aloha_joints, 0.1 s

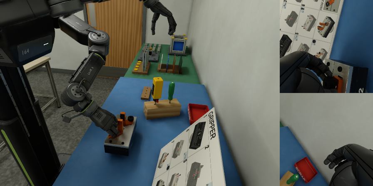R joints 106 -10 -89 48 77 -71 45, 623 139 440, 1 -1 -100, 96 29 1, 58, tips 12 4 105, 18 74 106, 3 75 106, -11 75 102, -23 77 91. L joints 71 -13 -111 76 30 -81 69, 470 -148 111, 21 39 -89, -88 48 0, 23, tips 13 -23 105, 20 -58 105, 5 -59 105, -8 -34 54, -18 -33 49. Torso joints 875. Base. Camera 646 -591 570, -13 85 -51, 99 16 3
[1.237, -0.229, -1.929, 1.318, 0.525, -1.410, 1.201, 0.28, 0.013, -0.023, 0.105, 0.020, -0.058, 0.105, 0.005, -0.059, 0.105, -0.008, -0.034, 0.054, -0.018, -0.033, 0.049, 1.849, -0.170, -1.562, 0.845, 1.341, -1.243, 0.779, 0.72, 0.012, 0.004, 0.105, 0.018, 0.074, 0.106, 0.003, 0.075, 0.106, -0.011, 0.075, 0.102, -0.023, 0.077, 0.091, 0.875, 0.000, 0.000, 0.000]

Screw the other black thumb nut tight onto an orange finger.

[1.230, -0.063, -1.898, 1.500, 0.406, -1.177, 0.916, 0.07, 0.015, -0.039, 0.100, 0.019, -0.052, 0.103, 0.005, -0.052, 0.103, -0.008, -0.034, 0.053, -0.018, -0.033, 0.047, 1.850, -0.174, -1.561, 0.840, 1.342, -1.244, 0.777, 0.73, 0.012, 0.004, 0.105, 0.018, 0.075, 0.106, 0.003, 0.075, 0.106, -0.011, 0.075, 0.102, -0.023, 0.076, 0.091, 0.874, 0.000, 0.000, 0.000]
